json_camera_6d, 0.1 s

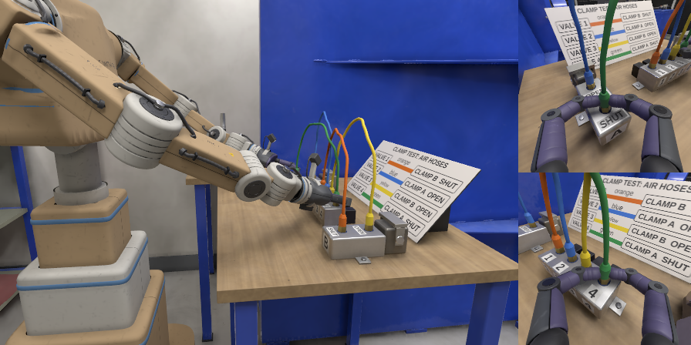R 196 66 825, 70 18 69, 67 16 -72, 8, tips 0 -12 129, 0 12 129. L 127 6 1060, 88 41 -25, -37 24 -90, 8, tips 0 12 129, 0 -12 130. Base. Camera 1063, -1 -97 -24
{"right": {"position": [0.196, 0.066, 0.825], "rotation": [0.237, -0.971, 0.011, 0.672, 0.156, -0.724], "gripper": 0.008, "thumb": [0.000, -0.012, 0.129], "index": [0.000, 0.012, 0.129]}, "left": {"position": [0.127, 0.006, 1.060], "rotation": [0.309, -0.880, -0.361, -0.370, 0.239, -0.898], "gripper": 0.008, "thumb": [0.000, 0.012, 0.129], "index": [0.000, -0.012, 0.130]}, "base": [0.000, 0.000, 0.000]}

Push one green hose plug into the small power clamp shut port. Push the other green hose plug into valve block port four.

{"right": {"position": [0.190, 0.064, 0.820], "rotation": [0.237, -0.972, 0.011, 0.672, 0.155, -0.724], "gripper": 0.009, "thumb": [0.000, -0.014, 0.129], "index": [0.000, 0.013, 0.129]}, "left": {"position": [0.120, 0.002, 1.062], "rotation": [0.309, -0.879, -0.362, -0.370, 0.239, -0.898], "gripper": 0.010, "thumb": [0.000, 0.014, 0.129], "index": [0.000, -0.014, 0.130]}, "base": [0.000, 0.000, 0.000]}
